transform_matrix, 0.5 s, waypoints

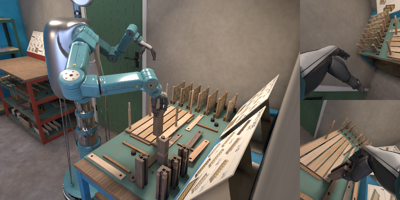R 310 -497 207, 0 -1 -100, 87 50 0, 31, tips 15 22 124, 21 68 126, 4 69 125. L 471 53 325, 0 0 -100, -100 1 0, 96, tips 15 12 123, 21 -106 124, 4 -106 125. Base. Camera -56 -1232 655, 36 83 -43, 92 -39 2
right matrix: -0.499 0.867 0.002 0.310 0.867 0.499 -0.006 -0.497 -0.007 -0.001 -1.000 0.207; gripper: 0.031; thumb: 0.015 0.022 0.124; index: 0.021 0.068 0.126; middle: 0.004 0.069 0.125
left matrix: -0.014 -1.000 0.000 0.471 -1.000 0.014 -0.002 0.053 0.002 0.000 -1.000 0.325; gripper: 0.096; thumb: 0.015 0.012 0.123; index: 0.021 -0.106 0.124; middle: 0.004 -0.106 0.125
base: 0.000 0.000 0.000

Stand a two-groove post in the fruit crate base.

right matrix: -0.499 0.867 0.006 0.310 0.867 0.499 -0.008 -0.496 -0.010 0.001 -1.000 0.160; gripper: 0.017; thumb: 0.016 0.035 0.122; index: 0.020 0.059 0.124; middle: 0.004 0.065 0.124
left matrix: -0.014 -1.000 0.000 0.471 -1.000 0.014 -0.003 0.053 0.003 0.000 -1.000 0.325
